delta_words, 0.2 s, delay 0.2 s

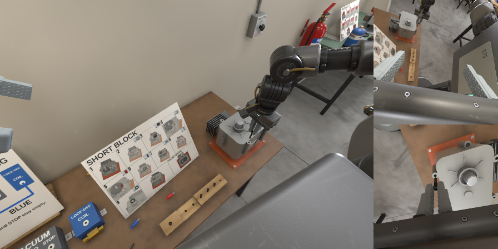R 257 561 439, -1 100 2, -58 -3 81, 9. L -192 141 140, 78 57 26, 47 -26 -84, 110. Base. Camera 806, 0 77 64, 100 0 0

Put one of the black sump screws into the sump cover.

R right 6 down 10 away 5 tipnear 2 ccw 2 close 9 L left 2 tipaway 0 B500500500
